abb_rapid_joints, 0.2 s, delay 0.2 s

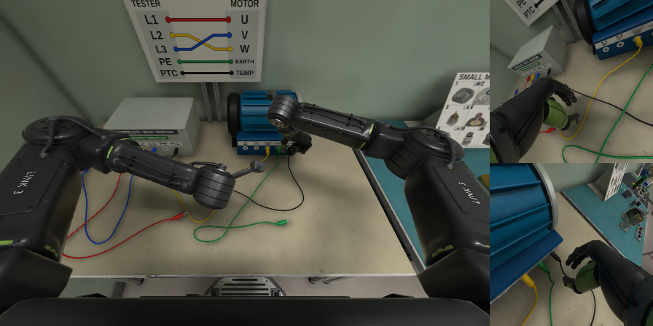R joints 77 27 -84 91 53 -108 134, 535 -159 110, 6 15 -99, 30 -95 -12, 21, tips 15 28 124, 24 64 125, 6 65 125, -10 41 63, -22 40 57. L joints 84 25 -103 132 45 -107 133, 377 79 107, 6 -5 -100, -89 -45 -3, 21, tips 15 -28 124, 23 -65 125, 6 -65 126, -10 -41 66, -21 -39 60. Torso joints 472. Base. Head 0 52. Camera 100 0 584, 62 0 -79, 0 -100 0
T_ROB_R: MoveAbsJ [77.2,27.2,-83.9,91.2,53.1,-107.8,134.2], vmax, fine, tool0;
T_ROB_R: g_MoveTo 21.3;
T_ROB_R: Set_thumb [14.8,28.4,124.1];
T_ROB_R: Set_index [23.5,64.5,125.4];
T_ROB_R: Set_middle [5.6,64.8,125.4];
T_ROB_R: Set_ring [-9.9,41.4,62.9];
T_ROB_R: Set_little [-22.0,40.1,57.1];
T_ROB_L: MoveAbsJ [83.5,25.3,-102.6,131.5,44.8,-107.0,133.2], vmax, fine, tool0;
T_ROB_L: g_MoveTo 21.5;
T_ROB_L: Set_thumb [14.6,-28.4,124.4];
T_ROB_L: Set_index [23.4,-64.6,125.0];
T_ROB_L: Set_middle [5.6,-65.2,125.7];
T_ROB_L: Set_ring [-10.0,-40.6,66.1];
T_ROB_L: Set_little [-21.5,-38.7,59.8];
Set_torso [471.7];
Set_base [0.0,0.0,0.0];
Set_head [0.0,51.7];

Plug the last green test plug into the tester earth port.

T_ROB_R: MoveAbsJ [81.9,36.1,-89.9,107.5,52.9,-103.9,126.7], vmax, fine, tool0;
T_ROB_R: Set_thumb [15.0,28.4,124.2];
T_ROB_R: Set_index [23.1,64.8,125.4];
T_ROB_R: Set_middle [5.9,64.9,125.3];
T_ROB_R: Set_ring [-9.9,41.3,65.5];
T_ROB_R: Set_little [-21.5,39.7,58.3];
T_ROB_L: MoveAbsJ [82.7,5.8,-106.3,124.1,47.2,-108.8,140.9], vmax, fine, tool0;
T_ROB_L: g_MoveTo 21.6;
T_ROB_L: Set_thumb [14.5,-28.3,124.4];
T_ROB_L: Set_index [23.4,-64.5,125.0];
T_ROB_L: Set_middle [5.8,-65.6,125.8];
T_ROB_L: Set_ring [-10.0,-40.8,65.9];
T_ROB_L: Set_little [-21.0,-39.2,59.5];
Set_base [0.2,0.0,0.0];
